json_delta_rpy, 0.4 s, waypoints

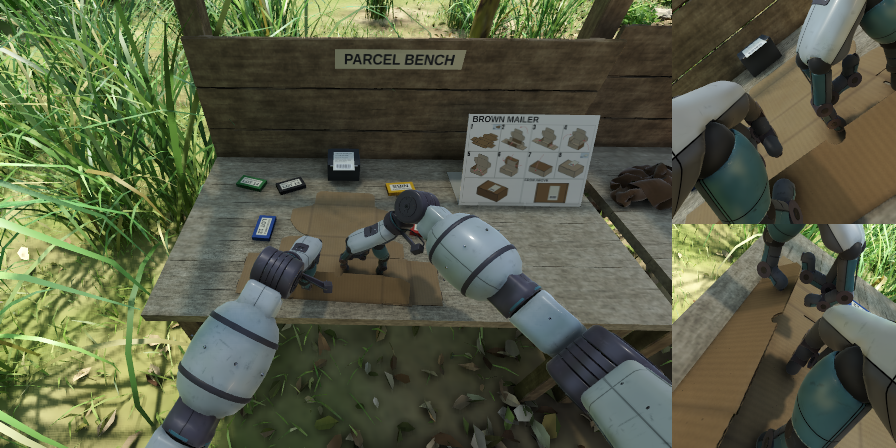R 665 -75 22, 0 0 -100, 9 100 0, 49, tips 23 11 153, 21 106 154, 9 54 90. L 632 65 50, 17 -3 -98, -97 19 -18, 16, tips 24 -33 133, 26 -84 135, 8 -54 93. Base. Head 0 46. Camera 110 0 766, 70 0 -72, 0 -100 0

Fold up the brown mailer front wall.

{"right": {"position": {"x": -1.8, "y": -1.4, "z": -16.7}, "rotation": {"roll": 0.9, "pitch": 0.2, "yaw": 0.5}, "grip": 0.40, "thumb": {"thumb_x": -1.1, "thumb_y": 1.1, "thumb_z": -0.2}, "index": {"index_x": 1.2, "index_y": -0.3, "index_z": 0.7}, "middle": {"middle_x": 0.0, "middle_y": 0.0, "middle_z": 0.5}}, "left": {"position": {"x": -34.9, "y": 3.0, "z": 7.1}, "rotation": {"roll": 0.0, "pitch": -0.5, "yaw": -1.8}, "thumb": {"thumb_x": -0.9, "thumb_y": -0.3, "thumb_z": 0.5}, "index": {"index_x": 0.1, "index_y": 0.0, "index_z": 0.0}, "middle": {"middle_x": 0.0, "middle_y": 0.0, "middle_z": 0.1}}, "base": {"forward": 0.0, "left": -0.1, "turn_left": 0.0}, "head": {"pan": -0.1, "tilt": 0.0}}
